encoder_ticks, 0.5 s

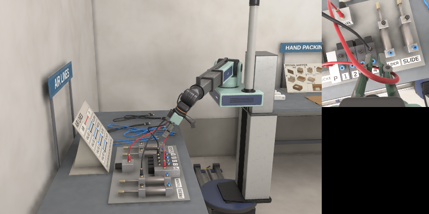R joints -61 87 142 143 -31 -79 76, 522 631 978, 51 -10 -85, -18 -98 0, 13. Torso joints 718. Base. Camera 632 2212 1591, -5 -96 -28, -100 6 -1
1349,3041,142,143,1700,1153,2911,13,718,0,0,2048

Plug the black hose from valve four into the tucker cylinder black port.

1349,3105,151,153,1773,1075,2870,13,717,0,0,2048
